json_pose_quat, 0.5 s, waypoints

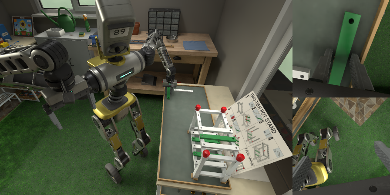R 247 -319 474, 0 0 -100, 0 -100 0, 110. L 87 447 26, 0 0 -100, -80 -60 0, 31. Base. Camera 651 -405 844, -53 54 -66, 72 69 -1
{"right": {"position": [0.247, -0.319, 0.474], "rotation": [0.000, -1.000, 0.000, 0.000], "gripper": 0.110}, "left": {"position": [0.087, 0.447, 0.026], "rotation": [0.002, 0.894, -0.448, -0.001], "gripper": 0.031}, "base": [0.000, 0.000, 0.000]}

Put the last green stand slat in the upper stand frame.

{"right": {"position": [0.247, -0.318, 0.474]}, "left": {"position": [0.087, 0.447, 0.022], "gripper": 0.000}, "base": [0.000, 0.000, -0.001]}
